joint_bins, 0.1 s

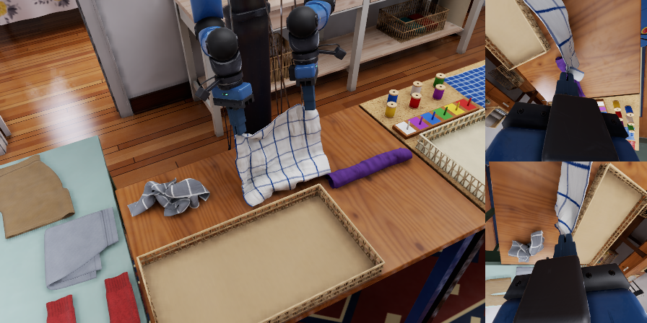R joints 12 1 114 3 -101 -133, 465 -290 232, 27 0 -96, 82 52 23, 2. L joints -41 16 95 -10 -99 -89, 463 -76 232, 27 0 -96, -77 60 -22, 2. Torso joints 836. Base. Camera 1200 -554 872, -67 24 -70, 40 91 -7

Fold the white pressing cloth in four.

128 125 128 127 129 128 0 126 124 129 128 130 131 0 128 128 128 128
